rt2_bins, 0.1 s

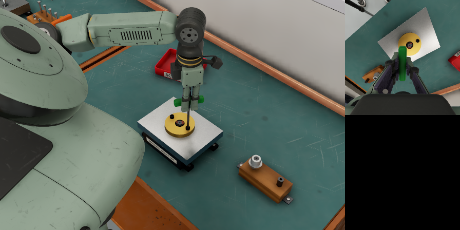R 586 -59 192, -1 0 -100, 73 68 -1, 14. Base. Camera -151 -450 1006, 60 36 -72, 51 -86 -1

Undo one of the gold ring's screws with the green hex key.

0 128 128 128 128 128 169 255 128 128 128
